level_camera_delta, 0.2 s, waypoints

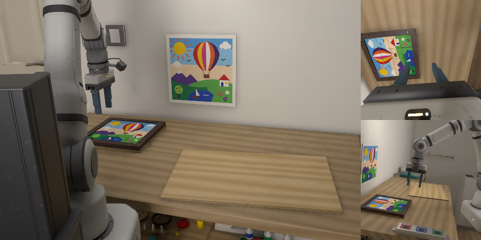R -272 399 1245, 1 100 1, -33 1 -94, 58. Base. Camera 561, -1 34 94, 100 4 0

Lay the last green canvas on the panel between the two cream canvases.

R463507422499499501500 B500500500
